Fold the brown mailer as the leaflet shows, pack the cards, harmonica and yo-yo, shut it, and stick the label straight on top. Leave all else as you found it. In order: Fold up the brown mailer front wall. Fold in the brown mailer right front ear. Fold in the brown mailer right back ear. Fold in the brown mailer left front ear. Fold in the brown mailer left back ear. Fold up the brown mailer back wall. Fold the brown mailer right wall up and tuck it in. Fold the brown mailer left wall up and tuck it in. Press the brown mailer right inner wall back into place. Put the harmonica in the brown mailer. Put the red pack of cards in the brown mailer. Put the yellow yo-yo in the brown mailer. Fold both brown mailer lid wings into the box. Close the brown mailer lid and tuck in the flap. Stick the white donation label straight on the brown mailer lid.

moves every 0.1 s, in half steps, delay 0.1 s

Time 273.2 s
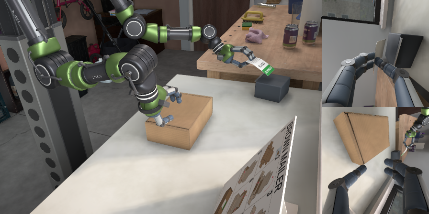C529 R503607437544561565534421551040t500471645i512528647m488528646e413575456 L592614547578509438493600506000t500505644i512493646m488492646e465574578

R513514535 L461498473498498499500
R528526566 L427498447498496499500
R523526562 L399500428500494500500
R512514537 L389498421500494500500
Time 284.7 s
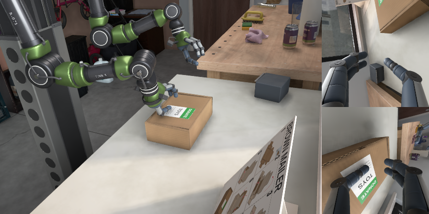C529 R501624480544562565534421551035t500476644i512528647m488528646e399581472 L533604536549550428473587541038t500528645i512473647m488473647e427582576

R496416495t500491502
R489408482t500498500
R478426453501506498500t500502500
R468452420506518495500
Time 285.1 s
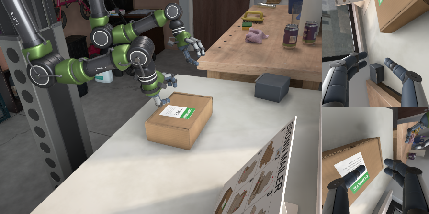C529 R500610477545561565535421551042t500469646i512528647m488528646e399580471 L533604536549550428472587541038t500528645i512473647m488473647e427582576

R461474393509530492500t500502500
R456484379510536490500
R457486375510540490500
R456486376510540490500
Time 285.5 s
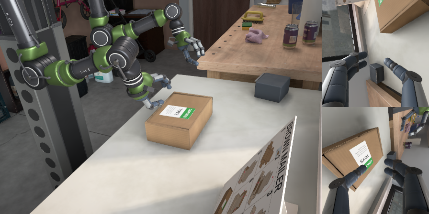C529 R494606460558556559539417541040t500471646i512528647m488528646e394581470 L533604536549550428472587541038t500528645i512473647m488473647e427582576

R457486377508540489500
R457488377508540489500
R463490399507532490500
R477494438505520494500
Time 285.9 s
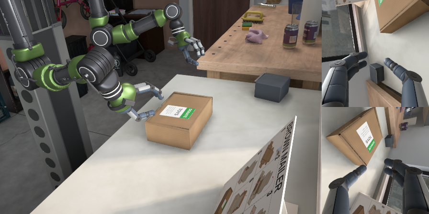C529 R487604437575548545541412525040t500471646i512528647m488528646e389582471 L533604536549550428473587541038t500528645i512473647m488473647e427582576

hold
hold
R499498502
hold
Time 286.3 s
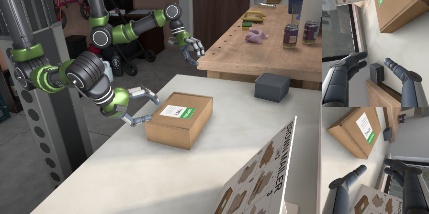C529 R486604433577547543541412523040t500471646i512528647m488528646e389582470 L533604536549550428472587541038t500528645i512473647m488473647e427582576

hold
hold
L497498500
L496498502
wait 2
